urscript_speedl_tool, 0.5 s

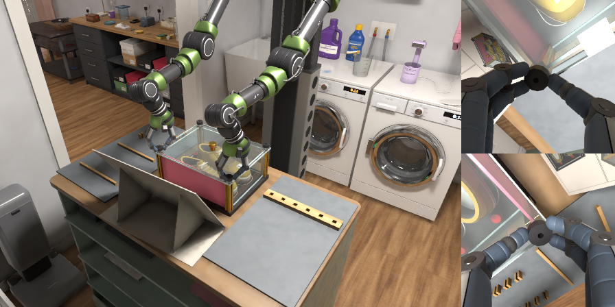R -269 719 1133, -17 98 -6, -91 -18 -37, 19, tips 0 -18 144, 12 17 146, -12 19 146. L -2 718 949, -18 98 -2, 96 18 20, 18, tips 0 18 145, 12 -18 146, -12 -16 147. Base. Camera 1748, 0 55 83, 100 0 0

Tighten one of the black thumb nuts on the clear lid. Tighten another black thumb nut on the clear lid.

speedl(in_tool([0.005, 0.004, 0.000, 0.00, -0.34, 1.93]), a=5) # right
rq_move(247) # right
set_thumb([0.000, 0.000, 0.000]) # right
set_index([0.000, 0.000, 0.000]) # right
set_middle([0.000, 0.000, 0.000]) # right
speedl(in_tool([-0.006, -0.003, -0.001, -0.01, 0.33, 1.92]), a=5) # left
rq_move(248) # left
set_thumb([0.000, 0.000, 0.000]) # left
set_index([0.000, 0.000, 0.000]) # left
set_middle([0.000, 0.000, 0.000]) # left
set_base([0.000, 0.000, 0.000])
